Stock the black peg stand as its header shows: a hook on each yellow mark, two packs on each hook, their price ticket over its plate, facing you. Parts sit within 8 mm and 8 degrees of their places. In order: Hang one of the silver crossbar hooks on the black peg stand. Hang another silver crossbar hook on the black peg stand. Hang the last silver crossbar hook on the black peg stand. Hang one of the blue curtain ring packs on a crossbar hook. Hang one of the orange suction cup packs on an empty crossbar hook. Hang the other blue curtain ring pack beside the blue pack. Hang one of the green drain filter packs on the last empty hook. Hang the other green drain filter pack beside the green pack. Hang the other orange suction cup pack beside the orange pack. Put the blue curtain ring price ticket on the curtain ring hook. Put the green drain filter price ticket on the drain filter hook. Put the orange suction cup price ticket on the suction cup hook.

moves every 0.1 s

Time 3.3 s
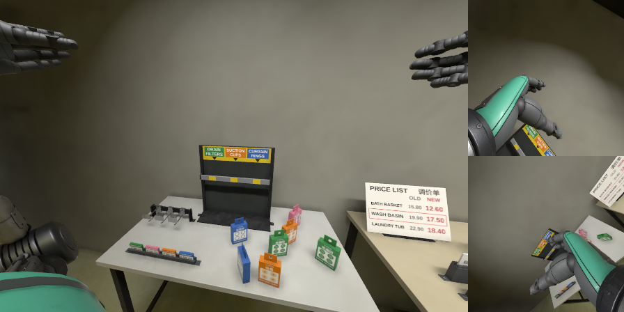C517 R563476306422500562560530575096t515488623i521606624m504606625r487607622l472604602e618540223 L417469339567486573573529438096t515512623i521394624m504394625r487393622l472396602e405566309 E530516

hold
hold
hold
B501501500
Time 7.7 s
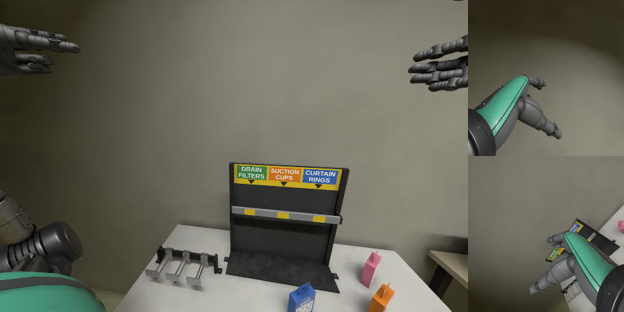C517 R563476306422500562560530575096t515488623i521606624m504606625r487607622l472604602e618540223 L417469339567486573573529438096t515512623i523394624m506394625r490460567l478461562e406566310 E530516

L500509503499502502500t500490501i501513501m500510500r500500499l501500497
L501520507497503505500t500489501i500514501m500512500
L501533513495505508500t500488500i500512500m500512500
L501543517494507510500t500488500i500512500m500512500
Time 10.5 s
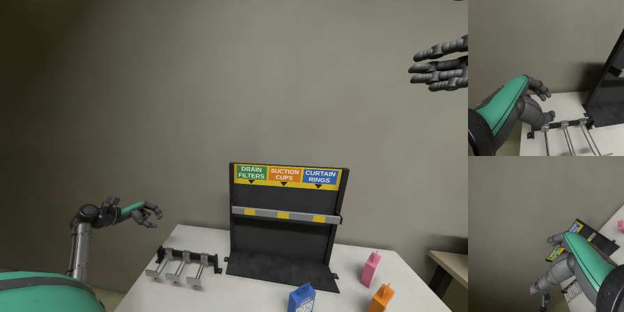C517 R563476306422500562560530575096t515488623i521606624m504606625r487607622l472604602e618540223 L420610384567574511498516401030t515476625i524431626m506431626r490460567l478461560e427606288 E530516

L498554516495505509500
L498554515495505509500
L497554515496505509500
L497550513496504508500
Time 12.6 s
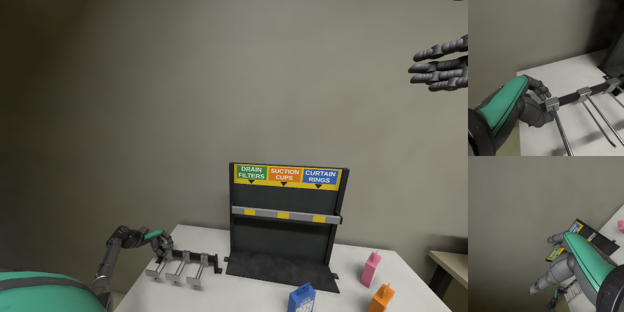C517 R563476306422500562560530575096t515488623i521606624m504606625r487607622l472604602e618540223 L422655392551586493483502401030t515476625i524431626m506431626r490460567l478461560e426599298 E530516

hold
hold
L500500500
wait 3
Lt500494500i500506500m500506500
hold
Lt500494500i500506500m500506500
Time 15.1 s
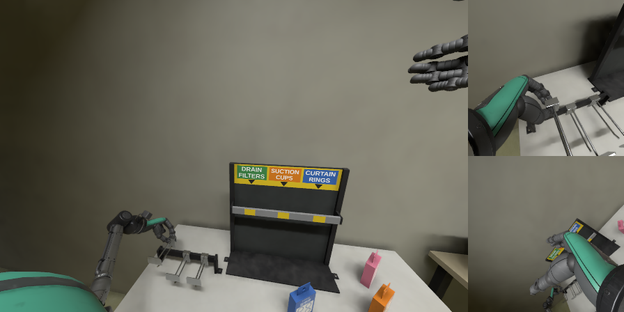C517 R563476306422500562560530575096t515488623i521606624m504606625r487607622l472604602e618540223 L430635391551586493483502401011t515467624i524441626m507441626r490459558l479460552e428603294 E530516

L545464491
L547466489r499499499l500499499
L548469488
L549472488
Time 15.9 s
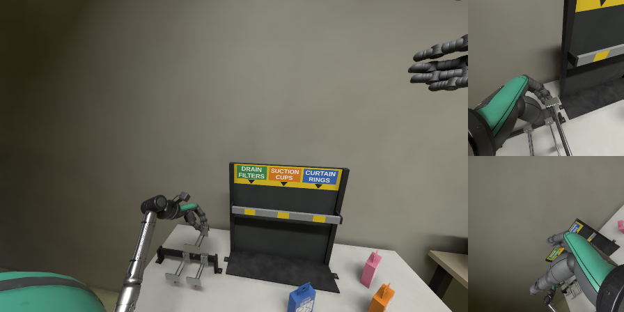C517 R563476306422500562560530575096t515488623i521606624m504606625r487607622l472604602e618540223 L469612381550586493483501401011t515467624i524441626m507441626r490457556l478458551e441611287 E530516

L553480487e523503500
L553481488e522501501
L553482488e510499503
L554483488e507498505
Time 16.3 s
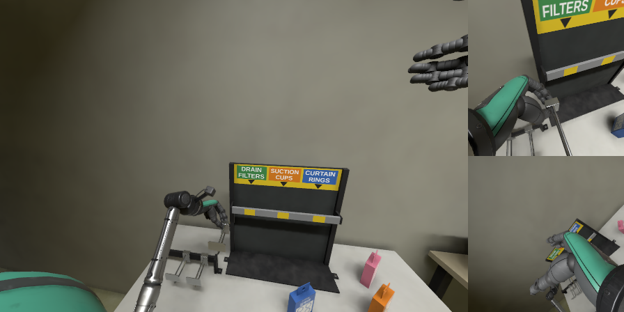C517 R563476306422500562560530575096t515488623i521606624m504606625r487607622l472604602e618540223 L490605377550586493483501401011t515467624i524441626m507441626r490457556l478458551e448611288 E530516

L554484488e505497507
L554485488499501499500e508495510
L554486489e514495511
L555487490e515494513
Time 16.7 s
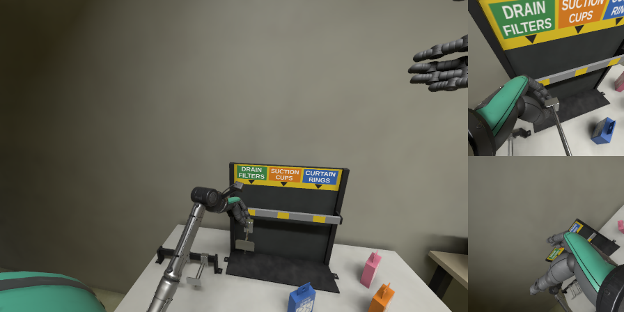C517 R563476306422500562560530575096t515488623i521606624m504606625r487607622l472604602e618540223 L513599372551586491483500402011t515467624i524441626m507441626r490457556l478458551e452610291 E530516

L556488491e515492515
L555488492e517489515
L556489492e517487518
L556488494e516483522
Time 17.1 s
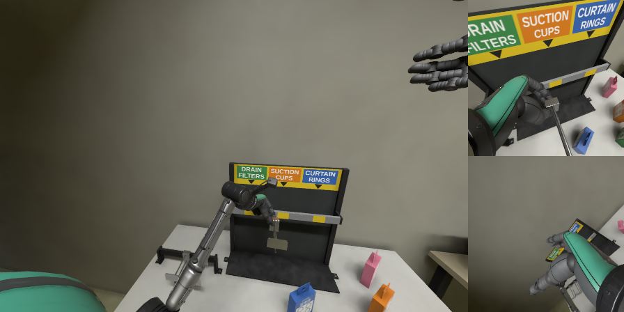C517 R563476306422500562560530575096t515488623i521606624m504606625r487607622l472604602e618540223 L535594369550586491482501402011t515467624i524441626m507441626r490457556l478458551e459605298 E530516

L556490496e517481523
L556491499e520477523
L556492501e522474523
L556492505e522468525
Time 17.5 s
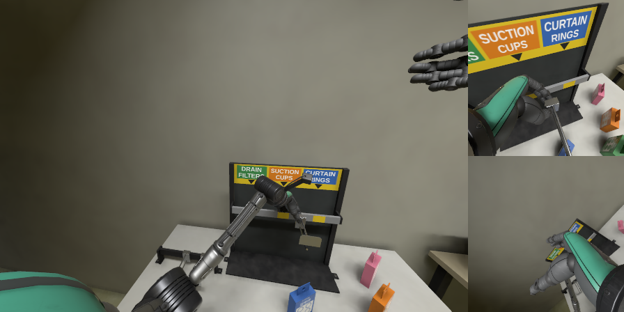C517 R563476306422500563560530574096t515488623i521606624m504606625r487607622l472604602e618540223 L558591369550586491482500402011t515467624i524441626m507441626r490457556l478458551e467596307 E530516

L555493509e523462526
L548494514500499499500e521460523
L537495516e519465517
L524496515e517475509
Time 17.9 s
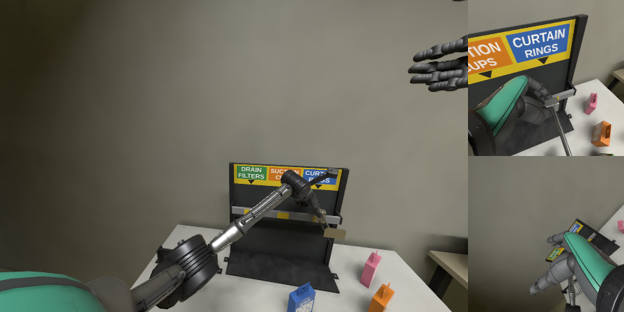C517 R563476306422500563560530575096t515488623i521606624m504606625r487607622l472604602e618540223 L576589374550586492483501401011t515467624i524441626m507441626r490457556l478458551e475581316 E530516

L513498510e512487503
L506498505
hold
hold
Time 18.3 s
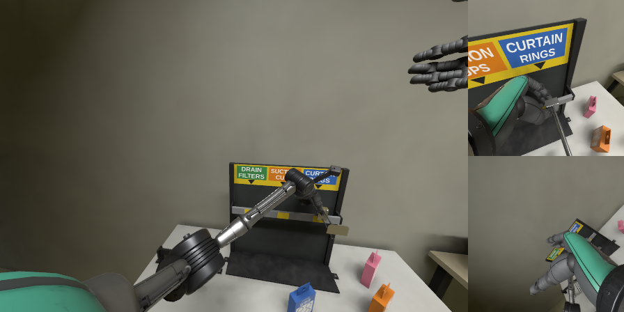C517 R563476306422500562560530575096t515488623i521606624m504606625r487607622l472604602e618540223 L579589376551586492483501401011t515467624i524441626m507441626r490457556l478458551e479578317 E530516

hold
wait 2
L500501505499499500500
L501503511498499500500
L502504514497498500500
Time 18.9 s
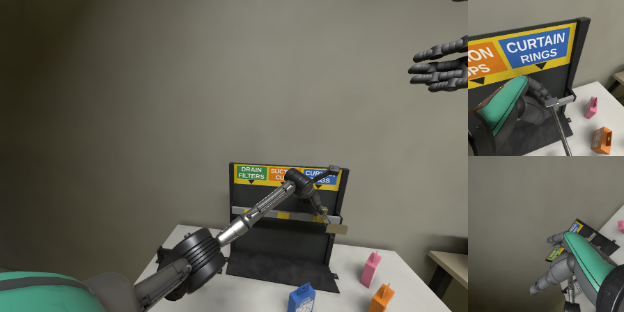C517 R563476306422500562560530575096t515488623i521606624m504606625r487607622l472604602e618540223 L579589378551586491484500401011t515467624i524441626m507441626r490457556l478458551e480577317 E530516

L502504514497498500500
L501505510
L500507504
L499511500t503482494m499508497
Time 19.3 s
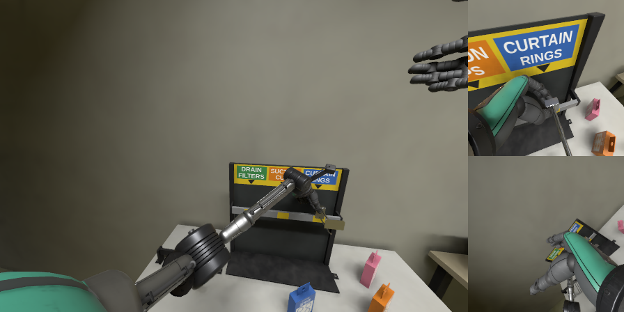C517 R563476306422500562560530575096t515488623i521606624m504606625r487607622l472604602e618540223 L580592382551585490485497401011t515467624i524441626m507441626r490457556l478458551e482575317 E530516

L499514500
L499516500
L500516500501500499500
L500514500
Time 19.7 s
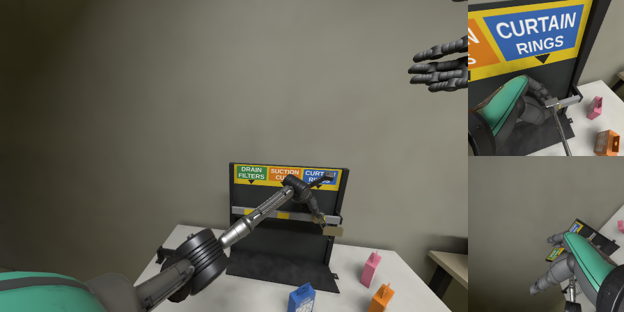C517 R563476306422500562560530575096t515488623i521606624m504606625r487607622l472604602e618540223 L579598381552585490485497401012t515468624i524441626m506441626r490457556l478458551e481578316 E530516

L499510500501500500500
hold
hold
L500501500
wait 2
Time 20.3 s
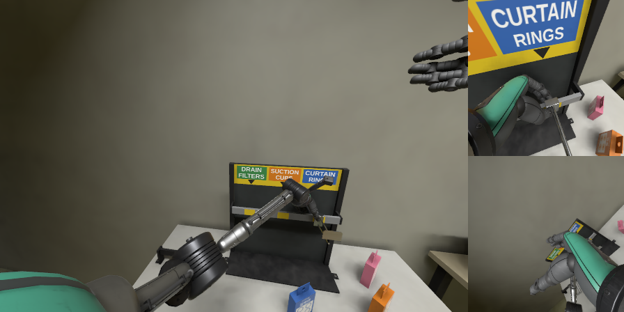C517 R563476306422500562560530575096t515488623i521606624m504606625r487607622l472604602e618540223 L579600381552585491485498401011t515468624i524441626m506441626r490457556l478458551e481579316 E530516

L500501499502498500500t501491497i499505498m500504498
L500501499505496499500t500501500i500501500m500501500
L500501498510494499500i500499500m500499500
L500499496512493499500t500501500i500498500m500498500
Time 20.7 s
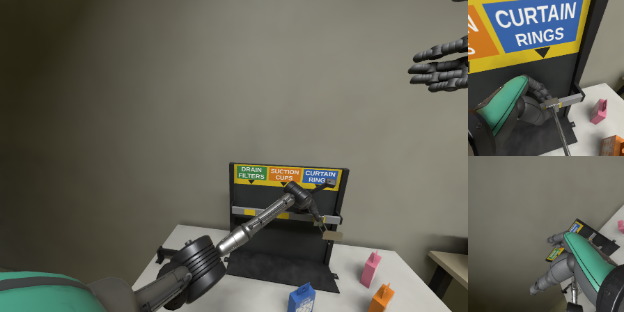C517 R563476306422500562560530575096t515488623i521606624m504606625r487607622l472604602e618540223 L579600381553585499490505401014t515470625i524441626m506440626r490457556l478458551e480581315 E530516

L494490495510494499500t500501500i500497500m500497500
L486480494506496499500t500502500i500497500m500497500
L473473490502499499500t500508500i500491499m500491499r500502504l500501503e474506506
L461474486499501500500t500506500m500493499r500501503e465507508
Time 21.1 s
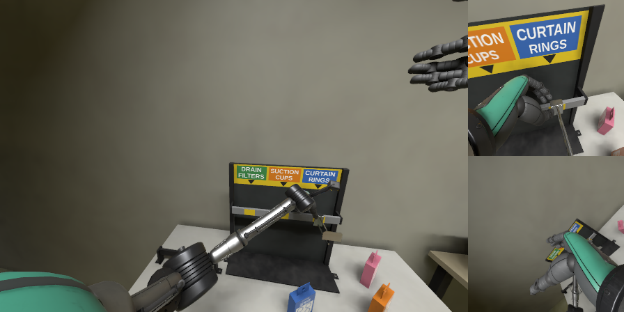C517 R563476306422500562560530575096t515488623i521606624m504606625r487607622l472604602e618540223 L574594379553584511496515401021t515472625i524436626m506436626r490457556l478458551e473585315 E530516

L450480486498502501500t500504500i500494500r500502507l501502506e456509506
L445487488498503501500r500500504l501501503
L442495491498503501500r500500504
L442501493497503501500r500500502l500500502
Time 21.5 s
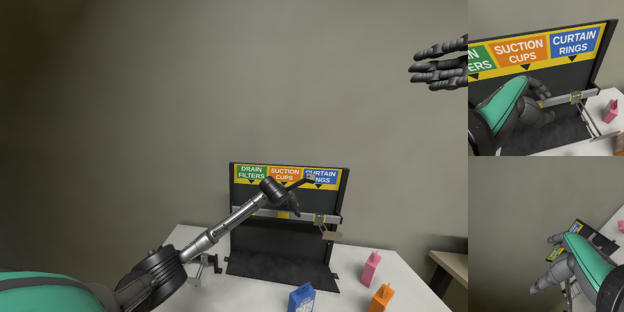C517 R563476306422500562560530575096t515488623i521606624m504606625r487607622l472604602e618540223 L553588374553584508494513401031t515476625i524430626m506431625r490459562l478460556e455589316 E530516

L441505496r500500502
L441507498498502501500r500500502
L441510499498502501500r500500502l500500502
L442513500r500501501
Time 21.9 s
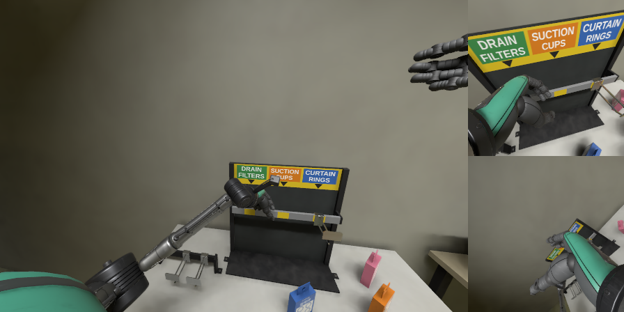C517 R563476306422500562560530575096t515488623i521606624m504606625r487607622l472604602e618540223 L529590373552585505491511401031t515476625i524430626m506431625r490459565l478460558e433591311 E530516

L443515502498501500500r500501501e444490480
L443517503498501500500l501501501
L444518504498501501500
L445519504498502501500
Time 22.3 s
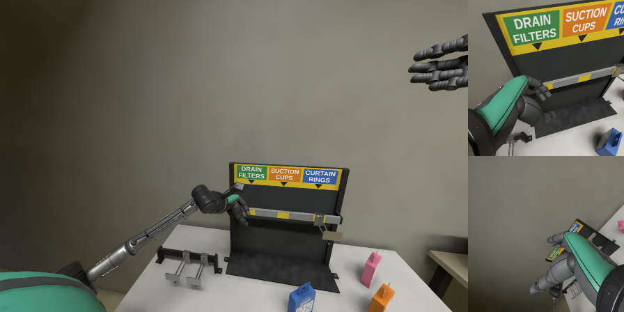C517 R563476306422500562560530575096t515488623i521606624m504606625r487607622l472604602e618540223 L507597374552585502490509401031t515476625i524430626m506431625r490460566l479461560e412586302 E530516

L446520505
L446522505
L447524506499501501500e475492472
L447525507
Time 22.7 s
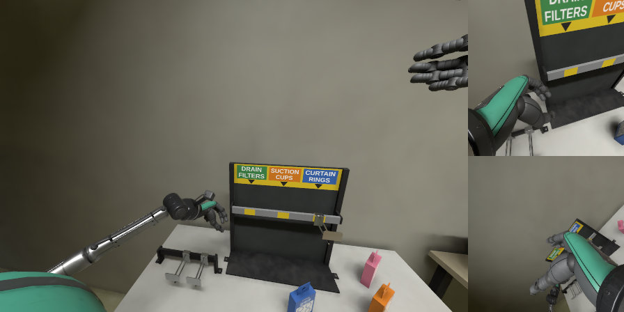C517 R563476306422500562560530575096t515488623i521606624m504606625r487607622l472604602e618540223 L485605376552586500488508401031t515476625i524430626m506431625r490460566l479461560e398579291 E530516

L448527508498501501500
L449528509
L450530510499501500500
L451532510499501500500
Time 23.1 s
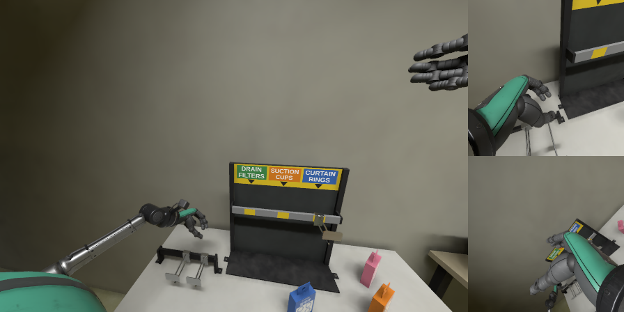C517 R563476306422500562560530575096t515488623i521606624m504606625r487607622l472604602e618540223 L464617379552586498487506401031t515476625i524430626m506431625r490460566l479461560e394581282 E530516

L453534511499501501500
L455536512499501502500
L459538513499502501500
L464540514498502501500
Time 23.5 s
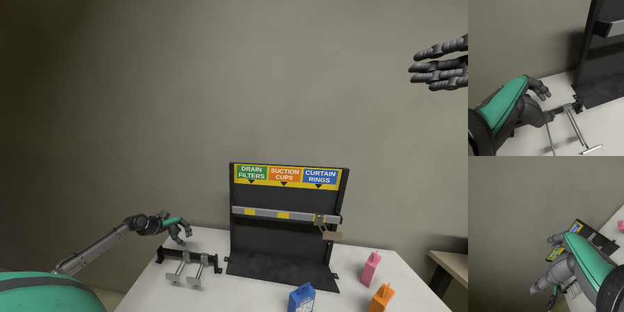C517 R563476306422500562560530575096t515488623i521606624m504606625r487607622l472604602e618540223 L446631384551586496485504401031t515476625i524430626m506431625r490460566l479461560e395584281 E530516

L474537513
L483531511499501502500
L491521507
L496511505
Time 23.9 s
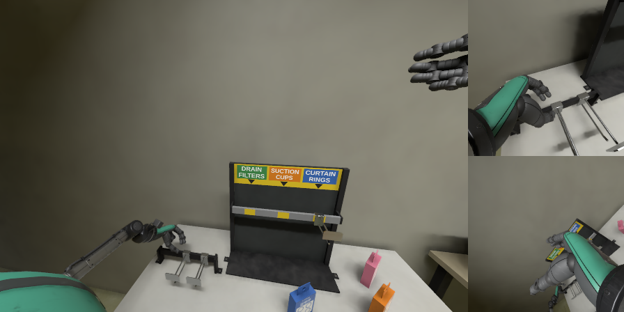C517 R563476306422500562560530574096t515488623i521606624m504606625r487607622l472604602e618540223 L438644388550586493482502402031t515476625i524430626m506431625r490460566l479461560e401588286 E530516

L499505502
L500501500500500500500
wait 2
L500500500
hold
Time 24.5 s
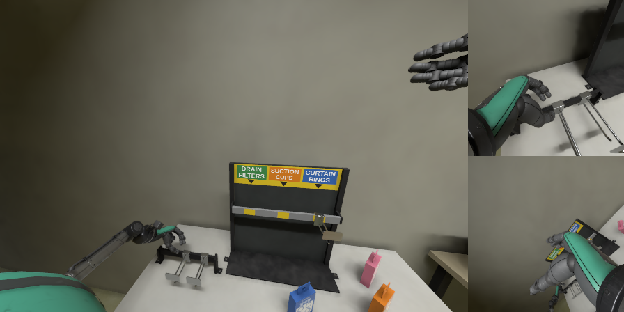C517 R563476306422500562560530575096t515488623i521606624m504606625r487607622l472604602e618540223 L438645389550586493482502402031t515476625i524430626m506431625r490460566l479461560e402589287 E530516

hold
L503507501
L506514501
L510520501
L511519501
